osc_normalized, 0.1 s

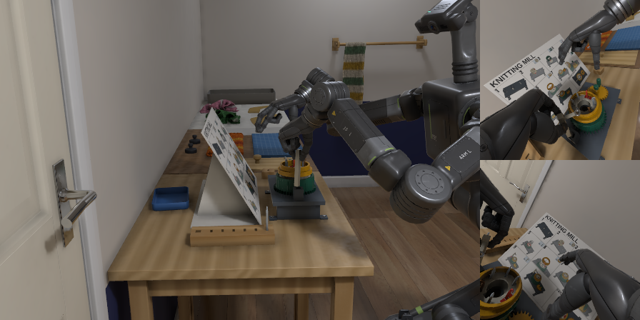R 575 -56 207, 28 21 -94, 88 34 34, 96, tips 15 -12 123, 24 105 124, 6 106 125, -10 40 66, -22 39 60. L 520 116 181, -9 -26 -96, -85 53 -6, 0, tips 15 -37 124, 16 -59 125, 7 -45 63, -10 -41 57, -21 -41 51. Base. Camera 613 1304 498, 5 -96 -26, -100 -5 -2

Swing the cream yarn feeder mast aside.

[0.000, 0.000, 0.000, 0.000, 0.000, 0.000, -1.00, 0.000, 0.000, 0.000, 0.000, 0.000, 0.000, 0.000, 0.000, 0.000, 0.000, 0.000, 0.000, 0.000, 0.000, 0.000, 0.002, -0.003, 0.005, 0.001, 0.006, -0.115, 1.00, 0.000, 0.000, 0.000, 0.000, 0.000, 0.000, 0.000, 0.000, 0.000, 0.003, -0.010, -0.006, 0.000, 0.000, 0.000, 0.000, 0.000, 0.000]
